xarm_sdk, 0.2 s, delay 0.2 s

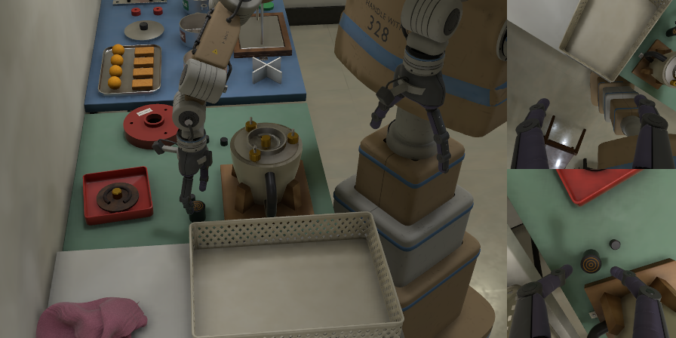R 497 -182 62, 0 0 -100, -83 -56 0, 58, tips 0 -37 146, 0 37 147. L 332 223 381, 0 0 -100, 0 -100 0, 126, tips 0 75 146, 0 -74 147. Base. Camera 1102 774 1103, -47 -59 -65, -78 63 0
right.set_servo_cartesian([497.3, -181.9, 62.3, 179.8, 0.1, -56.3])
right.set_gripper_position(388)
right.move_thumb(0.0, -37.2, 145.8)
right.move_index(0.0, 37.0, 146.5)
left.set_servo_cartesian([331.6, 223.1, 380.9, -179.9, 0.1, 0.0])
left.set_gripper_position(850)
left.move_thumb(0.0, 74.5, 146.0)
left.move_index(0.0, -74.0, 146.6)
base.move(0.0, 0.0, 0.0)

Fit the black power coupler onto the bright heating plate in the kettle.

right.set_servo_cartesian([497.9, -181.6, 36.8, 179.8, 0.0, -56.3])
right.set_gripper_position(289)
right.move_thumb(0.0, -29.2, 145.8)
right.move_index(0.0, 29.2, 146.5)
left.set_servo_cartesian([331.7, 223.0, 380.8, -179.9, 0.1, 0.0])
base.move(0.1, -0.1, 0.0)
